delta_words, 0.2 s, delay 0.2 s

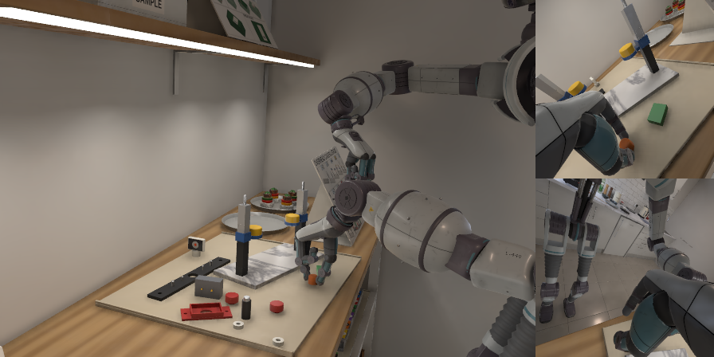R 281 296 1469, 0 100 0, 45 0 -89, 17, tips 22 32 153, 23 84 154, 9 54 92. L 138 472 1195, -1 100 -2, 77 0 -63, 8, tips 22 -38 153, 24 -76 155, 9 -55 79. Base. Camera 1327, 1 19 98, 100 -5 0

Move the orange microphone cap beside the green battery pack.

R right 0 close 1t500500500i500501500m500500500 L down 6 tipaway 0 close 8t500495498i501505498m500500500 B500500500
